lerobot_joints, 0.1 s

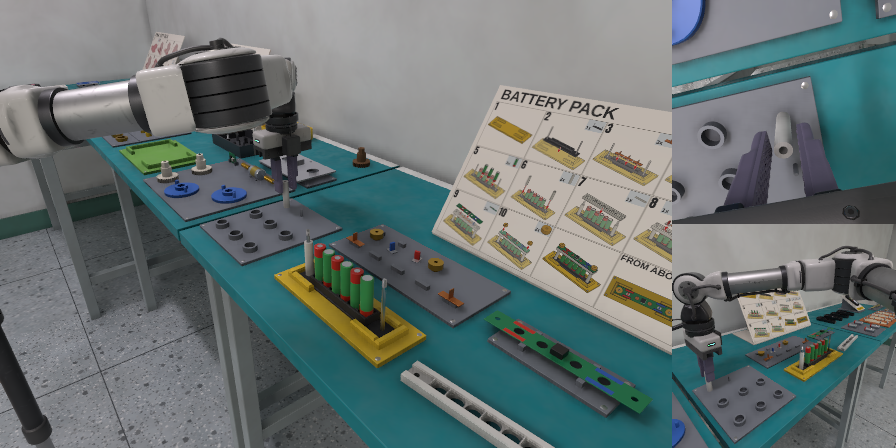R joints 28 99 -95 102 -83 83 -33, 708 195 52, 0 0 -100, 96 29 0, 23. Torso joints 586. Base. Camera 506 -689 409, 30 84 -45, 94 -34 -1
{"j1.pos": 28.4, "j2.pos": 98.9, "j3.pos": -95.0, "j4.pos": 102.5, "j5.pos": -82.5, "j6.pos": 83.1, "j7.pos": -33.5, "grip.pos": 21, "t1.pos": 585.9, "forward.pos": 0.0, "left.pos": 0.0, "turn_left.pos": 0.0}

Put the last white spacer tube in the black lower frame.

{"j1.pos": 28.4, "j2.pos": 98.9, "j3.pos": -94.9, "j4.pos": 102.5, "j5.pos": -82.5, "j6.pos": 83.1, "j7.pos": -33.4, "grip.pos": 8, "t1.pos": 586.0, "forward.pos": 0.0, "left.pos": 0.0, "turn_left.pos": 0.0}
